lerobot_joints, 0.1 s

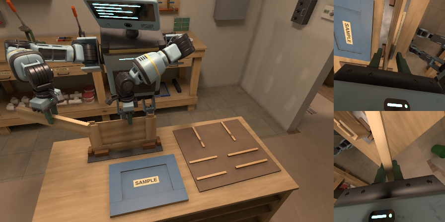R joints 145 60 -117 99 -77 92 -27, 484 -384 304, 4 -6 -100, 88 -47 6, 19. L joints 137 -4 -117 85 -58 68 -14, 443 -68 220, 0 1 -100, -100 -1 0, 40. Torso joints 459. Base. Camera 1208 -77 869, -76 20 -62, 22 97 3
{"right_j1.pos": 145.4, "right_j2.pos": 59.5, "right_j3.pos": -117.3, "right_j4.pos": 99.0, "right_j5.pos": -76.7, "right_j6.pos": 91.6, "right_j7.pos": -26.8, "right_grip.pos": 17, "left_j1.pos": 136.8, "left_j2.pos": -3.7, "left_j3.pos": -116.9, "left_j4.pos": 85.1, "left_j5.pos": -58.5, "left_j6.pos": 67.7, "left_j7.pos": -13.8, "left_grip.pos": 36, "t1.pos": 458.5, "forward.pos": 0.0, "left.pos": 0.0, "turn_left.pos": 0.0}

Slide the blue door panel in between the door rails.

{"right_j1.pos": 145.4, "right_j2.pos": 59.4, "right_j3.pos": -117.2, "right_j4.pos": 99.3, "right_j5.pos": -76.6, "right_j6.pos": 91.7, "right_j7.pos": -26.4, "right_grip.pos": 1, "left_j1.pos": 136.9, "left_j2.pos": -3.7, "left_j3.pos": -116.7, "left_j4.pos": 85.1, "left_j5.pos": -58.4, "left_j6.pos": 67.9, "left_j7.pos": -13.8, "left_grip.pos": 36, "t1.pos": 458.6, "forward.pos": -0.1, "left.pos": 0.0, "turn_left.pos": 0.0}
